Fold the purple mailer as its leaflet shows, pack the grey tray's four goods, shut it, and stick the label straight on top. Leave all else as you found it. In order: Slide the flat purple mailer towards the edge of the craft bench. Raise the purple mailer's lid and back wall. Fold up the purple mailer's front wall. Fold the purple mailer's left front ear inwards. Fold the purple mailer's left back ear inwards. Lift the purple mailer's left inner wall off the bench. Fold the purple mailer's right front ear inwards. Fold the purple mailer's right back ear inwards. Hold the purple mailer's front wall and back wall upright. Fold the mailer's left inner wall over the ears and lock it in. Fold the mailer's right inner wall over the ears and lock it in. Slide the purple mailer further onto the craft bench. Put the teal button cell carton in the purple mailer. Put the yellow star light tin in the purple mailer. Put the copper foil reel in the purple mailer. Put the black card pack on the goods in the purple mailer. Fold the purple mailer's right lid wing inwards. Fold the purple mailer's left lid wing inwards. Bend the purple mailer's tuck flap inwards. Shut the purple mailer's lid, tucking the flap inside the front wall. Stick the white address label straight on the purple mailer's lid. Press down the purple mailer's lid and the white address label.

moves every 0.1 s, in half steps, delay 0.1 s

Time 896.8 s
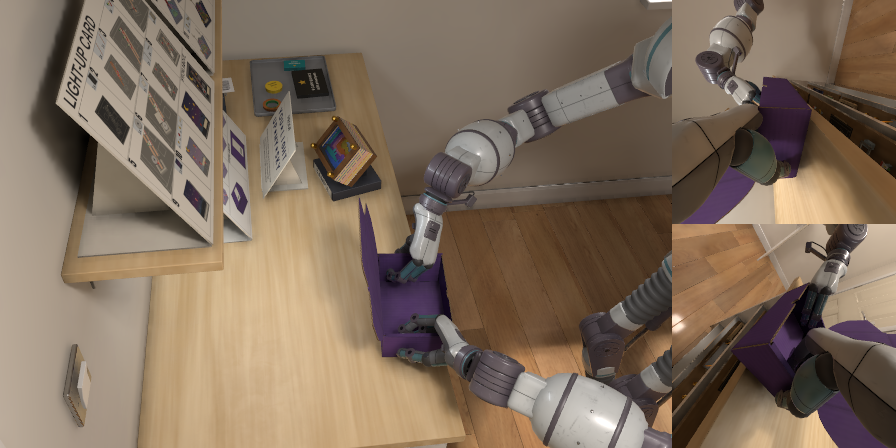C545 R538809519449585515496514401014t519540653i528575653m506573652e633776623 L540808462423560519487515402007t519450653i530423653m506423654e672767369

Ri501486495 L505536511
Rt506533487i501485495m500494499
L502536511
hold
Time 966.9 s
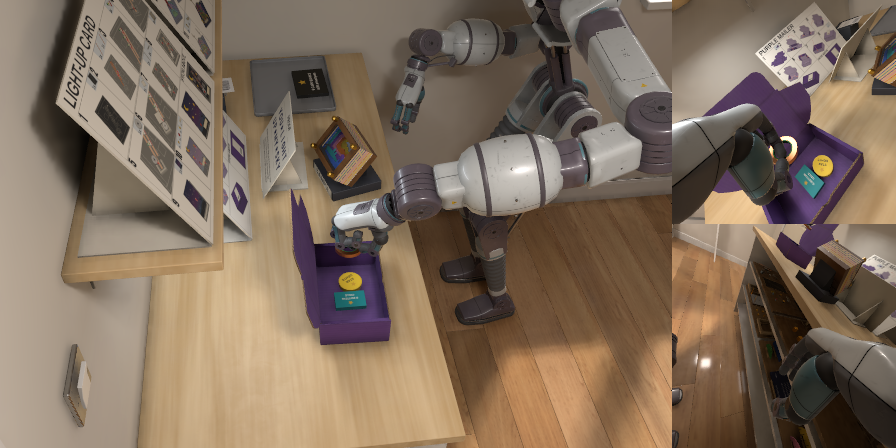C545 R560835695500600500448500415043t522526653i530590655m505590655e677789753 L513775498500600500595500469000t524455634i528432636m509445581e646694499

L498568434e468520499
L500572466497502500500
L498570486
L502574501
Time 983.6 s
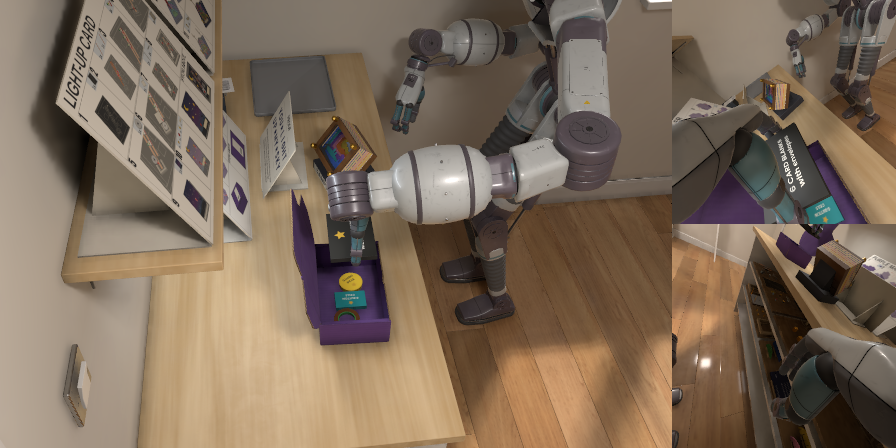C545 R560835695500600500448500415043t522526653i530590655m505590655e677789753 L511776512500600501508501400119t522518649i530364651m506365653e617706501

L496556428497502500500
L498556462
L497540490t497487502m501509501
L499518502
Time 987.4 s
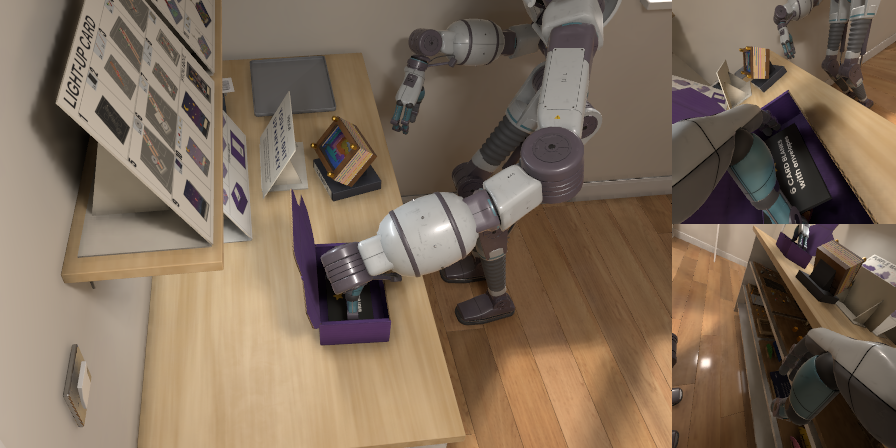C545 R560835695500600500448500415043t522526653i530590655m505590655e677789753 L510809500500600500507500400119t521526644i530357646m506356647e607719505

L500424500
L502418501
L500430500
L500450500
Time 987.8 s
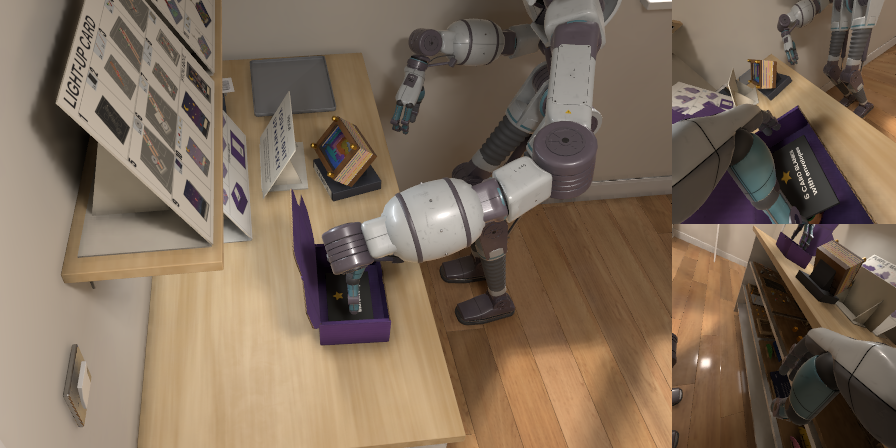C545 R560835695500600500448500415043t522526653i530590655m505590655e677789753 L510794500500600500507500400119t521526644i530357646m506356647e610714503

L499476502
hold
hold
hold
hold
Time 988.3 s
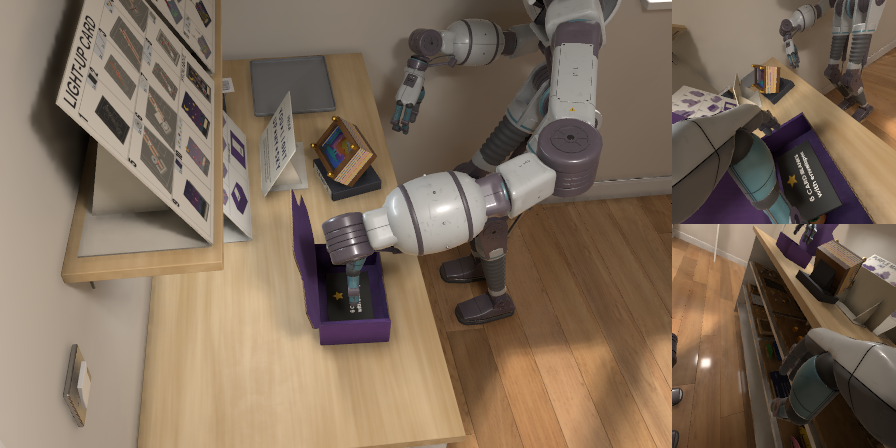C545 R560835695500600500448500415043t522526653i530590655m505590655e677789753 L510789500500600500507500400119t521526644i530357646m506356647e611712503

hold
L499500502
B500501500
L500500503 B500502500
L500500503 B500503500
L499500504
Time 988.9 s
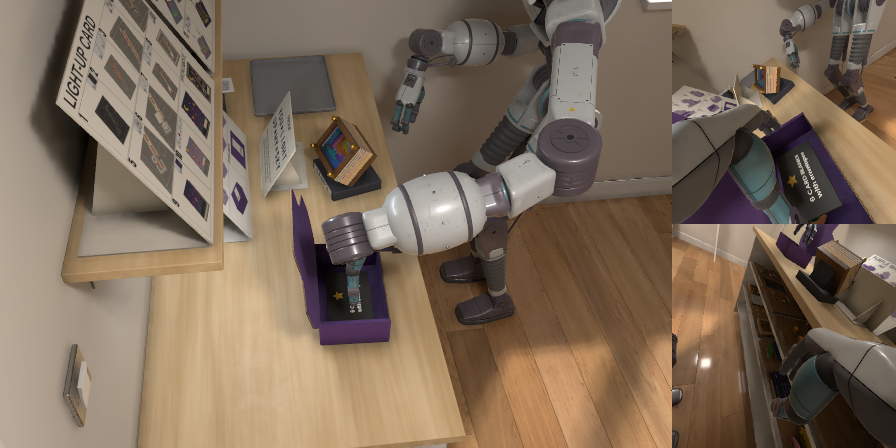C545 R560835694500600500448500415043t522526653i530590655m505590655e677789752 L510789500500600500507500400119t521526644i530357646m506356647e611712502

L499500504 B499503499
L498500506 B499503499
L499498509 B500504499
L500500507 B500504500
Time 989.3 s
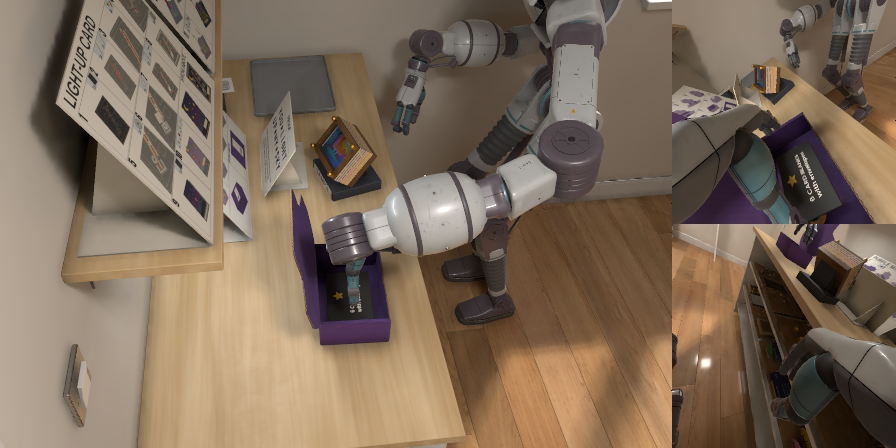C545 R561835693500600500447500415043t522526653i530590655m505590655e677789751 L510789500500600500507500400119t521526644i530357646m506356647e612712501

L497502508e503492500 B500505500
L497502508 B499506500
L499498509 B499506499
L500500510 B499506499
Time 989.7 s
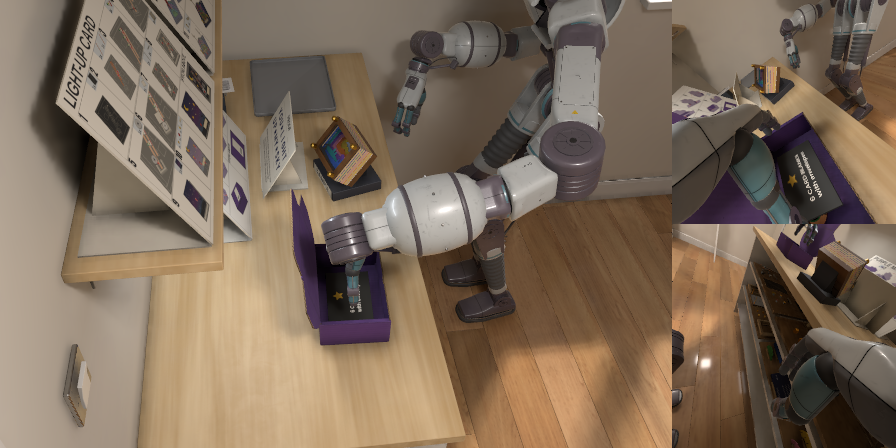C545 R561835692500600500447500415043t522526653i530590655m505590655e678789749 L510789500500600500507500400119t521526644i530357646m506356647e612711499

L499500512 B500506499
L498500513 B500507500
L497502515 B499508500
L498502513 B499508499
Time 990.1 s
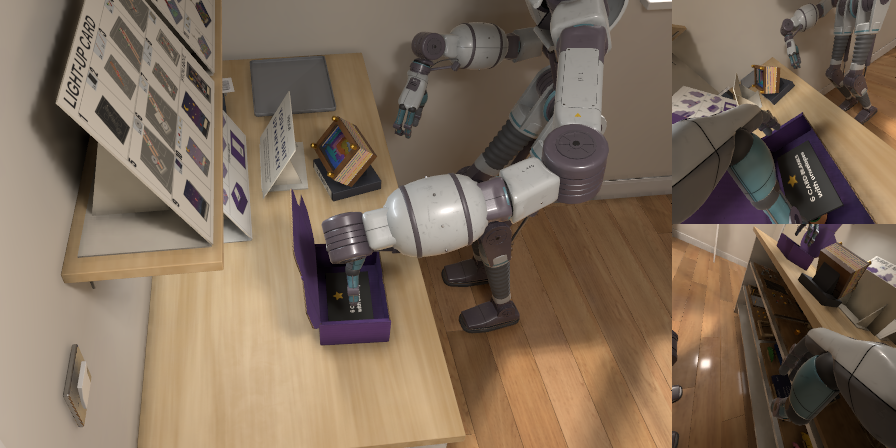C545 R562835689500600500447500415043t522526653i530590655m505590655e679789746 L510789500500600500507500400119t521526644i530357646m506356647e612711497

L499500514 B499508499
L498498516500498500500 B499509499
L495500516 B499509499
L495500516 B499509499
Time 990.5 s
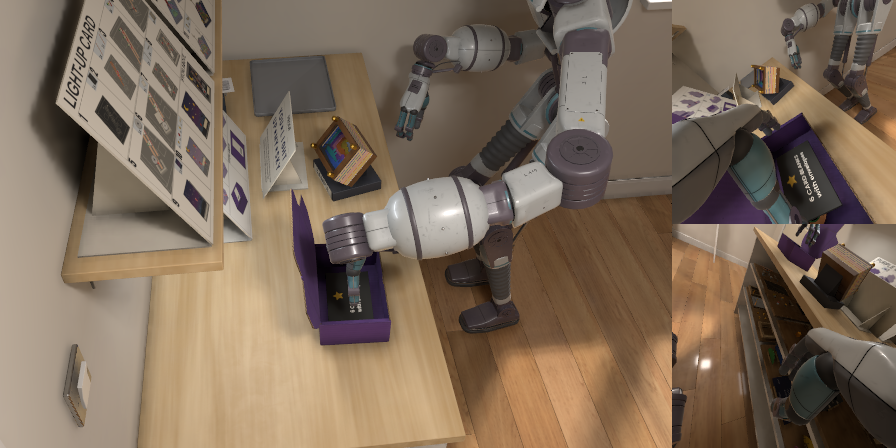C545 R563835686500600500447500415043t522526653i530590655m505590655e680789743 L510789501500600500507500400119t521526644i530357646m506356647e614711493

L495500516 B499510499
L497500518 B499511499
L497500518 B499511499
L497500518 B499511499
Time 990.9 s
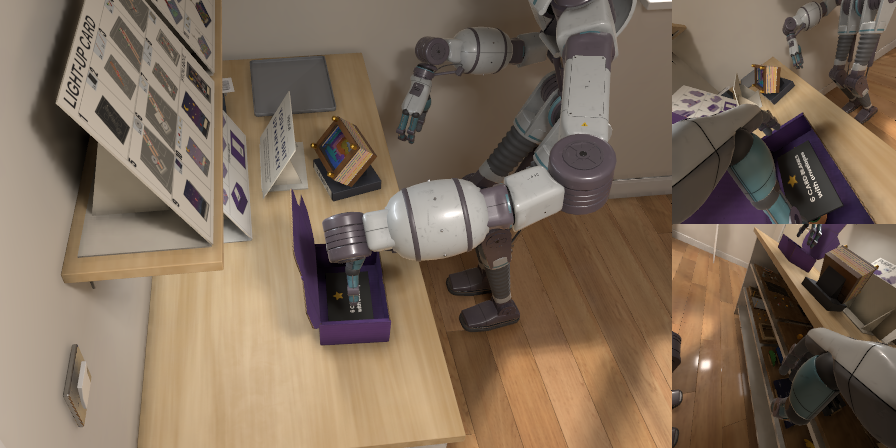C545 R564835682500600500447500415043t522526653i530590655m505590655e681789739 L510789501500600500507500400119t521526644i530357646m506356647e614711490

L495498521 B499511499
L496500522 B499512499
L496500522 B499512499
L496500522 B499513499
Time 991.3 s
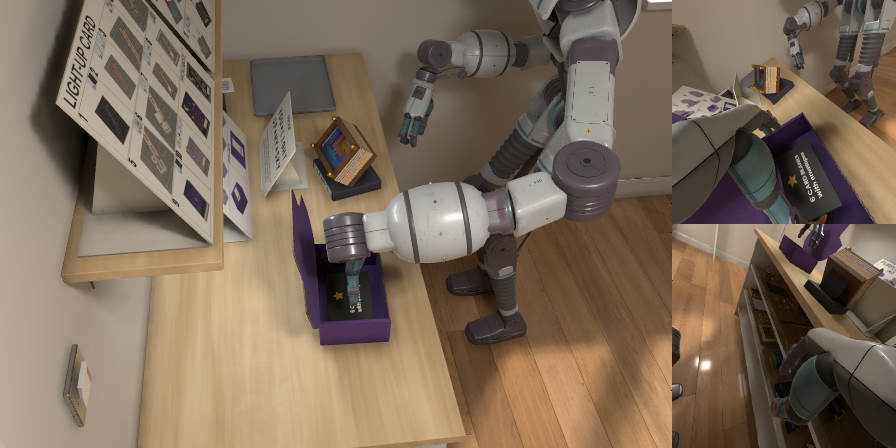C545 R566835678500600500447500415043t522526653i530590655m505590655e683789734 L510789501500600500507500400119t521526644i530357646m506356647e615712485

L496500522 B499513499
L495500524500498500500 B499513499
L495500524 B499513498
L494500525 B499514498
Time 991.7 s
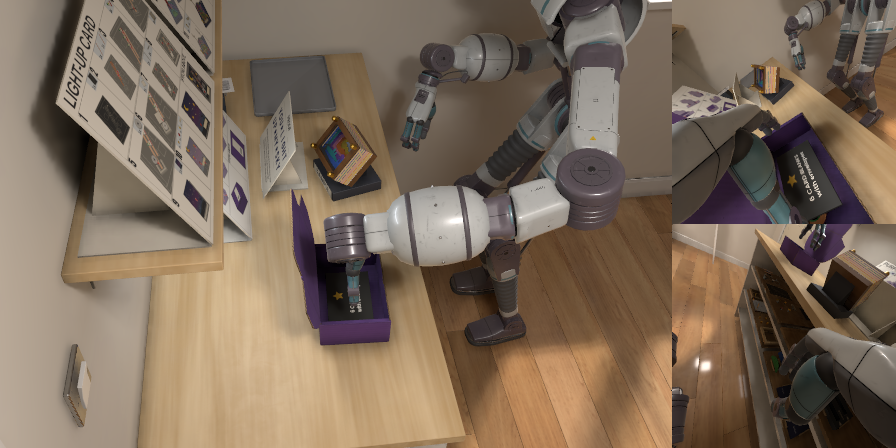C545 R567835673500600500446500416043t522526653i530590655m505590655e684789729 L510789500500600500507500400119t521526644i530357646m506356647e616712480

L497500525e496496499 B498515498
L495502524e497496500 B498515499
L497500525e497498500 B498515499
L496500526 B499515499
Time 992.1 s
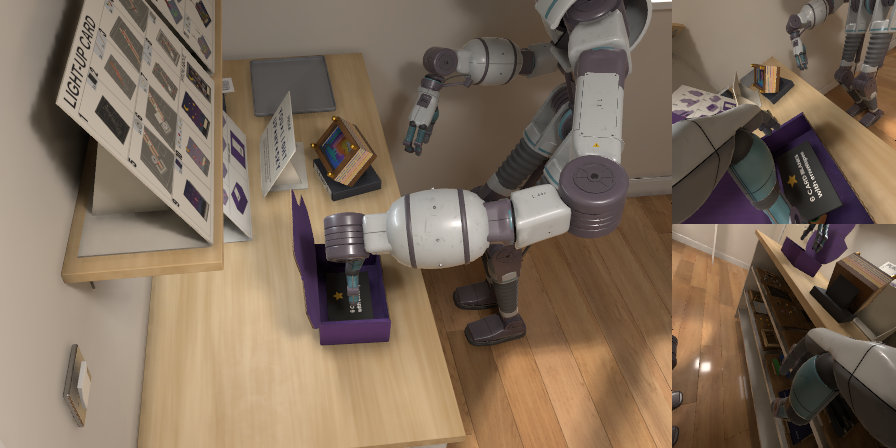C545 R569835668501600500446500416043t522526653i530590655m505590655e686789723 L510789500500600499507499400119t521526644i530357646m506356647e616712475

L494502528 B499515498
L494500528 B499515498
L494500528502498501500 B498516499
L494500528 B498517499
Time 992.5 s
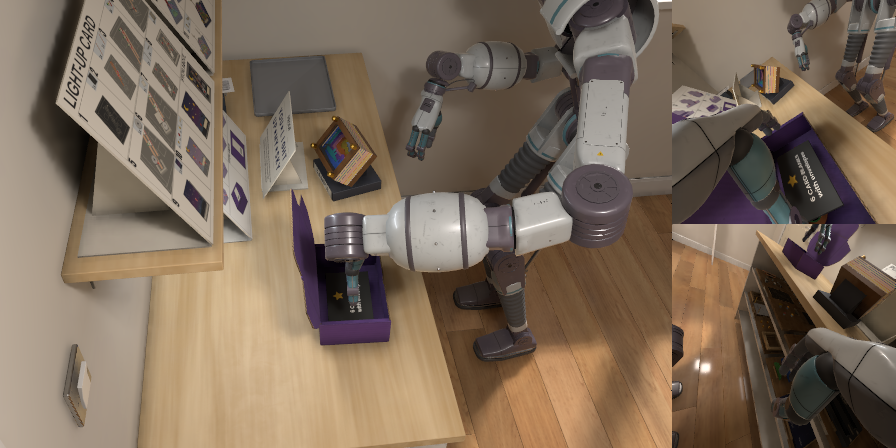C545 R570835662500600500445500416043t522526653i530590655m505590655e688789717 L510789501500600499507499400119t521526644i530357646m506356647e616712469

L496500529 B498517498
L496500529 B499517498
L493500530 B499516498
L492500531 B499517499
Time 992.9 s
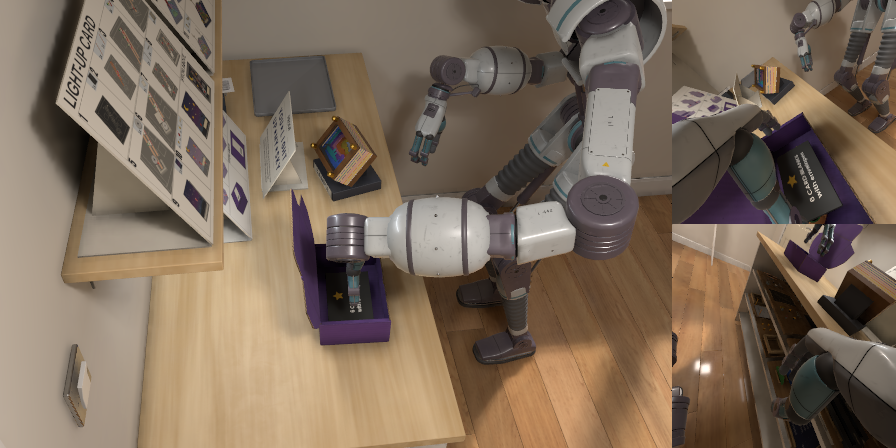C545 R572835656500600500445500416043t522526653i530590655m505590655e690789710 L510789500500600500507500400119t521526644i530357646m506356647e616713463

L492500531 B498517498
L494500528500498500500 B498518499
L496500529e489496502 B498518498
L495500531 B498518498
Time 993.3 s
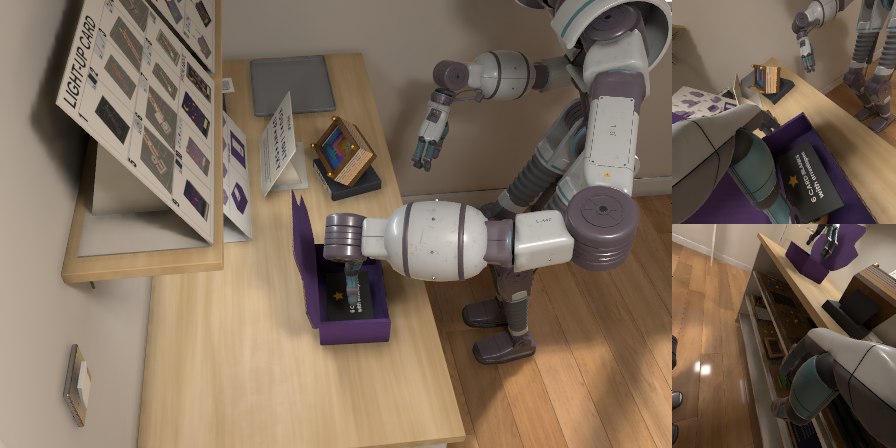C545 R574835649500600500445500417043t522526653i530590655m505590655e692789703 L510789501500600500507500400119t521526644i530357646m506356647e615714457

L494500532 B498518498
L494502532 B499518499
L494498532 B499518499
L494500532 B498518498
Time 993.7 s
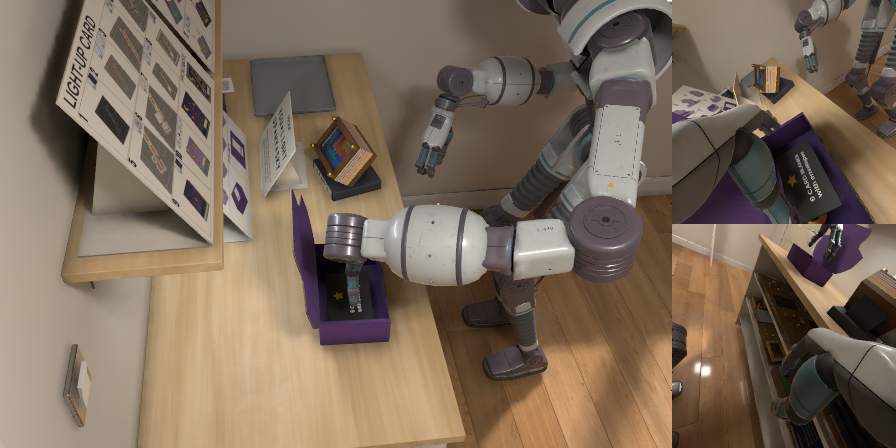C545 R576835642500600500444500417043t522526653i530590655m505590655e694789696 L510789500500600500507500400119t521526644i530357646m506356647e614714450

L495500531 B498518498
L496500532500498500500 B498518498
L494498532 B498519498
L492500534 B498519498
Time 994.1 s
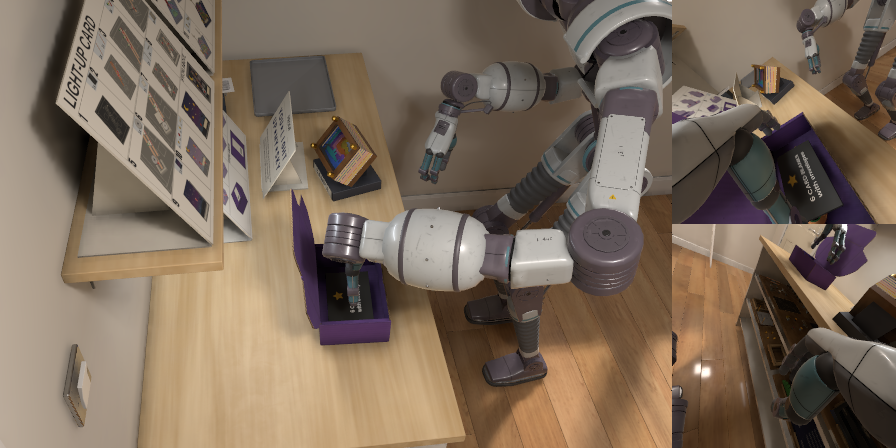C545 R578835635500600500444500417043t522526653i530590655m505590655e696789688 L510789500500600500507500400119t521526644i530357646m506356647e613715444

L494500532 B499519498
L494502532 B499519498
L494500532 B498519498
L494500532e486498505 B498519498
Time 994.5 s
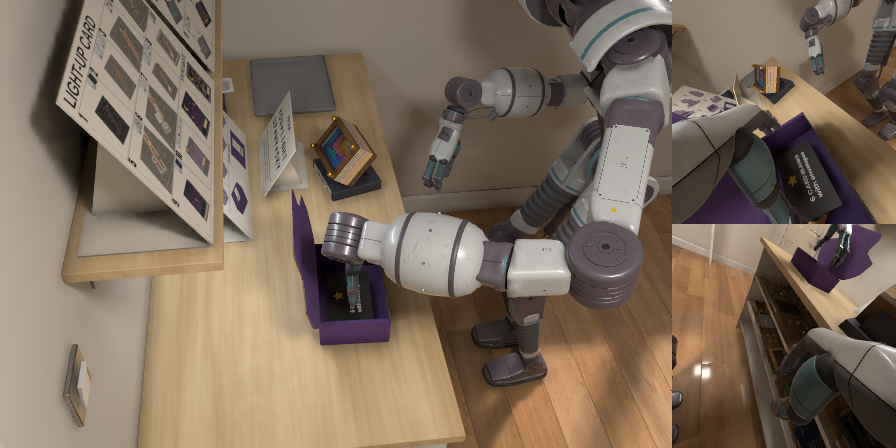C545 R580835628500600500443500418043t522526653i530590655m505590655e699789680 L510789500500600500507500400119t521526644i530357646m506356647e611716438

L495498534500498500500 B498519499
L494500535 B498519498
L492502534 B498519498
L494500532 B498518498
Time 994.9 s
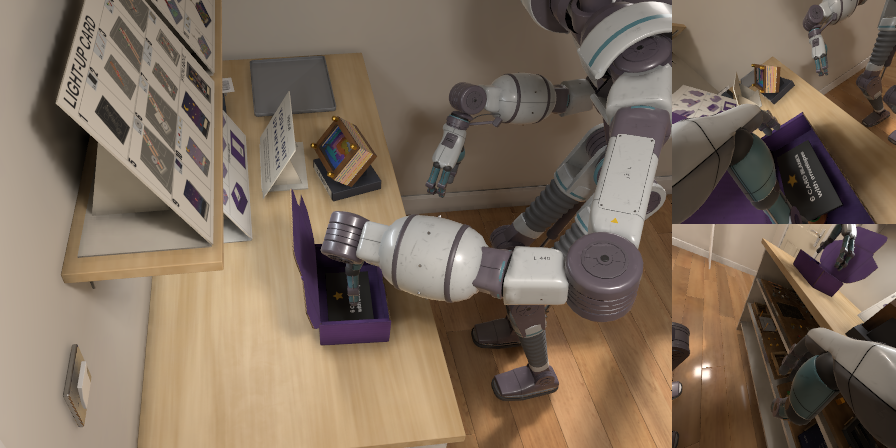C545 R582835621500600500443500418043t522526653i530590655m505590655e701789672 L510789501500600499507499400119t521526644i530357646m506356647e609717432

L494498532 B499518499
L494500532 B499519498
L494500532 B498519498
L493500530500498500500 B498519498
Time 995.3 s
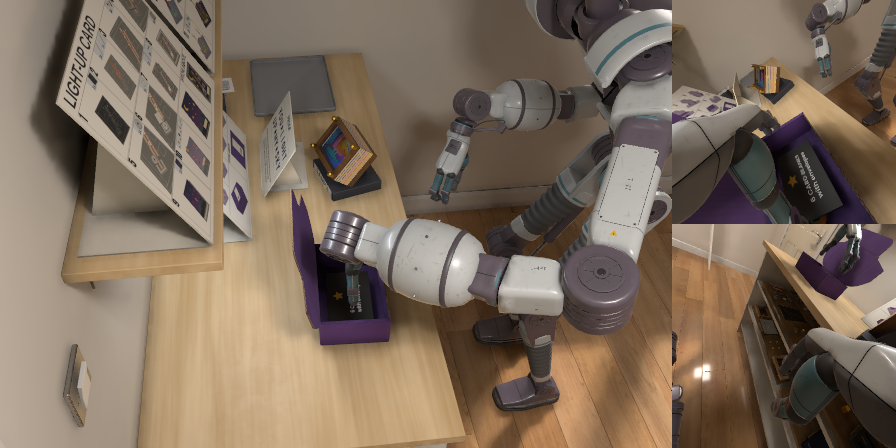C545 R583835614500600500443500418043t522526653i530590655m505590655e703789665 L510789501500600499507499400119t521526644i530357646m506356647e607718426

L495500531 B498519498
L494498535e484500508 B498519498
L494500535e484500508 B498518498
L494500532e484502508 B498518499
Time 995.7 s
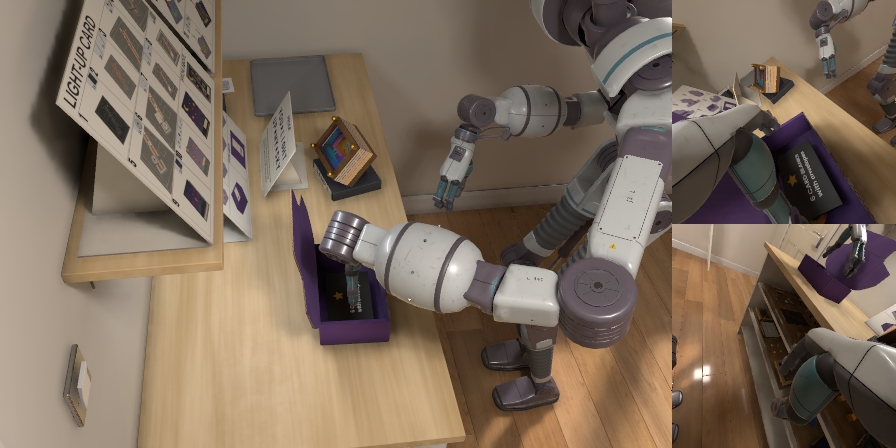C545 R585835607500600500442500418043t522526653i530590655m505590655e705789657 L510789501500600499507499400119t521526644i530357646m506356647e605719421

L495504531e484506508 B499518499
L495500531503498500500e486504509 B499518498
L493498530 B498518498
L492498531 B498518498
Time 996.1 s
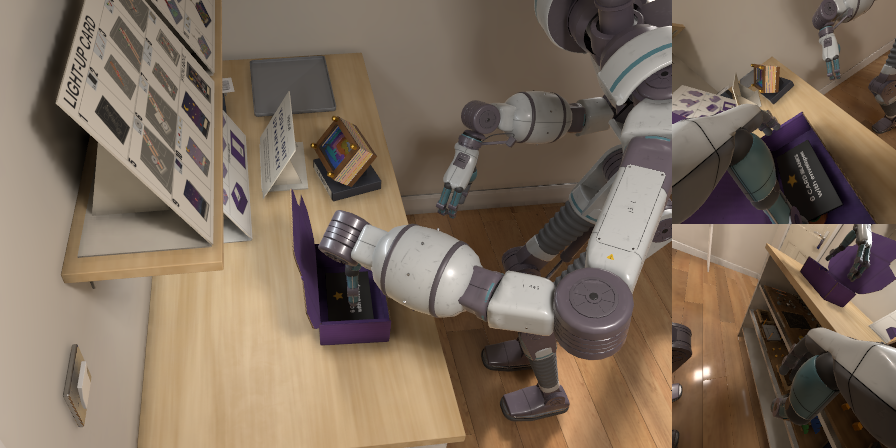C545 R587835600500600500442500419043t522526653i530590655m505590655e707789649 L510789501500600500507500400119t521526644i530357646m506356647e602720416

L496502532 B498517498
L495500531 B499517498
L493500530 B498517499
L493500530 B498517499
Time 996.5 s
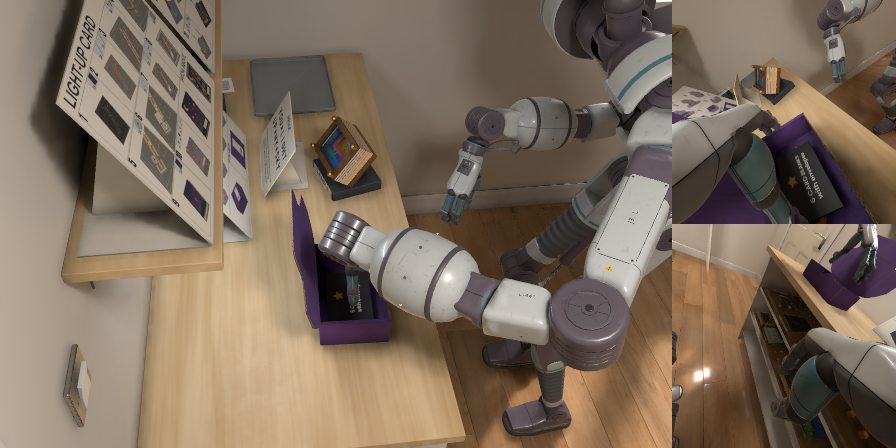C545 R589835593500600500441500419043t522526653i530590655m505590655e709789642 L510789501500600500507500400119t521526644i530357646m506356647e599721412

L496500529499498502500 B498517498
L496498529 B499517498
L494500528 B499517498
L494500528 B499516499
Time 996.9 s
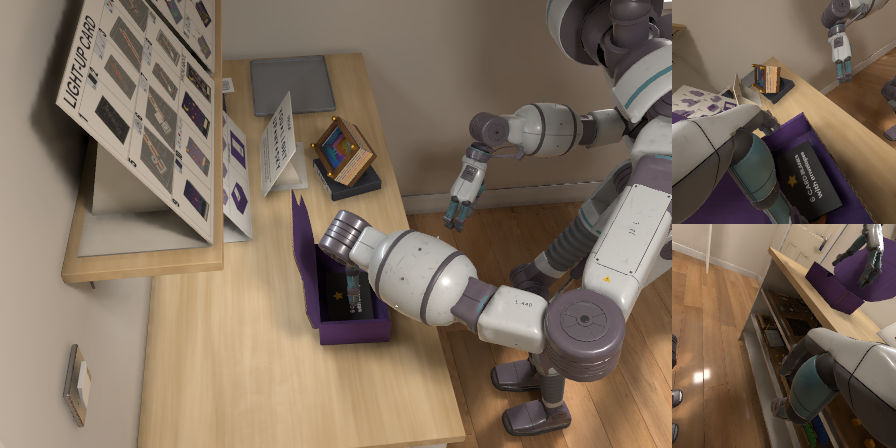C545 R590835587500600500441500419043t522526653i530590655m505590655e711789635 L510789501500600500508500400119t521526644i530357646m506356647e597722407

L494500528 B498516499
L494498528e482498511 B498515499
L496500526e482498511 B498515498
L496500526e485500511 B499515498
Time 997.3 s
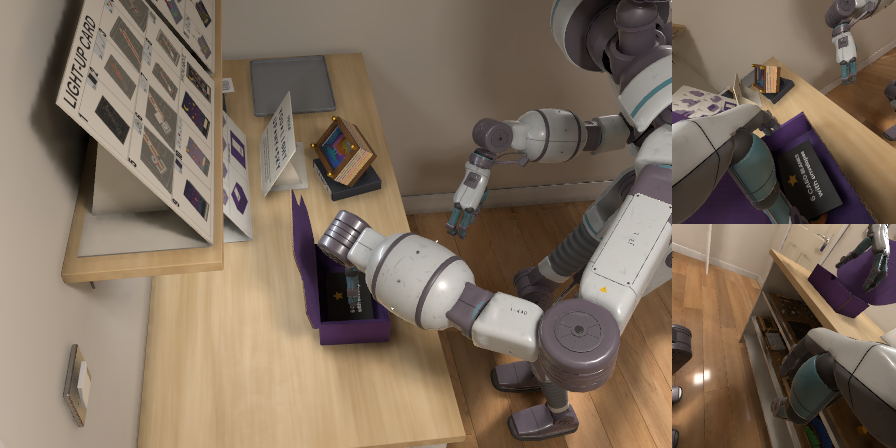C545 R592835580500600500441500419043t522526653i530590655m505590655e712789628 L510789500500600500507500400119t521526644i530357646m506356647e595723403

L496502526 B499515498
L494500525 B499514499
L495500524501498498500 B499514499
L497500525 B499514499
